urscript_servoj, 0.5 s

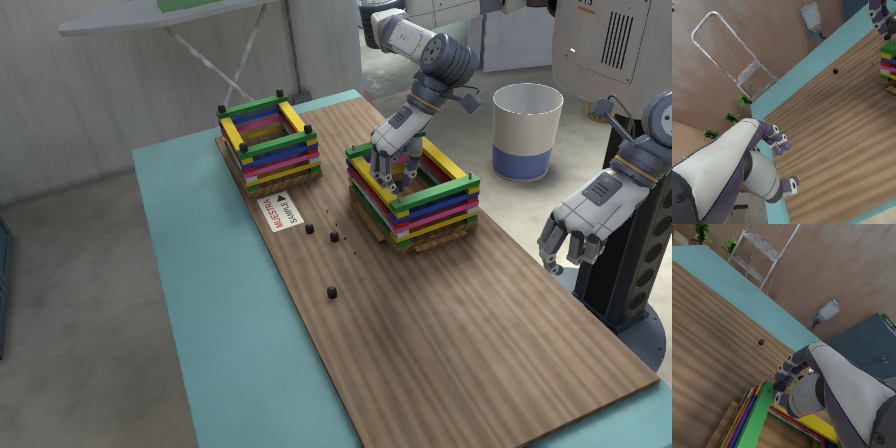R joints 83 22 -82 103 48 -93 84, 565 -15 172, 0 0 -100, 100 -10 0, 11, tips 15 34 124, 24 60 125, 6 60 125, -10 40 64, -21 40 58. L joints 94 79 -92 128 65 -65 49, 480 300 188, 0 0 -100, -99 11 0, 40, tips 15 -19 124, 24 -74 125, 6 -74 126, -10 -40 66, -21 -39 59. Torso joints 670. Base. Camera 999 694 756, -31 -72 -63, -88 46 -10
servoj([1.4475, 0.3762, -1.4392, 1.8052, 0.8334, -1.6246, 1.4610]) # right
rq_move(225) # right
set_thumb([0.015, 0.034, 0.124]) # right
set_index([0.024, 0.060, 0.125]) # right
set_middle([0.006, 0.060, 0.125]) # right
set_ring([-0.010, 0.040, 0.064]) # right
set_little([-0.021, 0.040, 0.058]) # right
servoj([1.6444, 1.3802, -1.6062, 2.2393, 1.1341, -1.1320, 0.8499]) # left
rq_move(149) # left
set_thumb([0.015, -0.019, 0.124]) # left
set_index([0.024, -0.074, 0.125]) # left
set_middle([0.006, -0.074, 0.126]) # left
set_ring([-0.010, -0.040, 0.066]) # left
set_little([-0.021, -0.039, 0.059]) # left
set_torso([0.670])
set_base([0.000, 0.000, 0.0000])

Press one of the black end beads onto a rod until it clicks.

servoj([1.4096, 0.3800, -1.4617, 1.8037, 0.7923, -1.5985, 1.4730]) # right
rq_move(255) # right
set_thumb([0.015, 0.036, 0.124]) # right
set_index([0.024, 0.058, 0.125]) # right
set_middle([0.006, 0.058, 0.124]) # right
set_ring([-0.010, 0.041, 0.060]) # right
set_little([-0.020, 0.041, 0.054]) # right
rq_move(148) # left
set_middle([0.006, -0.075, 0.126]) # left
set_base([0.000, 0.000, -0.0003])
